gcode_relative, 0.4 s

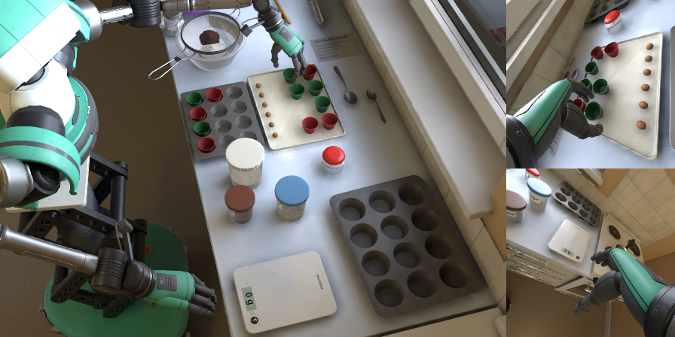R 298 -435 193, 0 0 -100, 100 0 0, 96, tips 15 -12 123, 21 106 124, 4 106 125, -13 107 122, -28 104 102. L 621 331 58, -2 -1 -100, -76 65 1, 58, tips 15 -10 125, 23 -83 126, 6 -83 125, -9 -40 66, -21 -39 60. Base. Camera 421 -931 1338, 4 58 -82, 99 -10 -2

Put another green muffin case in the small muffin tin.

T2 G91 G1 X12.4 Y3.1 Z-0.1 A0.0 B0.0 C0.0 S57.5
